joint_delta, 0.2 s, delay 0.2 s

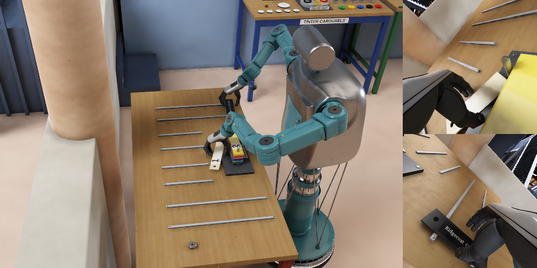R joints 82 98 -106 143 28 -53 73, 344 -362 41, 0 0 -100, 99 -10 0, 51, tips 15 14 124, 21 79 125, 4 79 125. L joints 86 20 -97 101 52 -69 69, 479 8 27, -16 4 -99, -92 35 16, 51, tips 15 -14 125, 21 -79 126, 4 -80 126. Torso joints 297. Base. Camera 822 1532 1333, -13 -78 -61, -99 15 2

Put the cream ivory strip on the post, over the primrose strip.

R500500500500500500500501t500500500i500499500m500500500 L491499496496488505503497t500497500i500502500m500502500
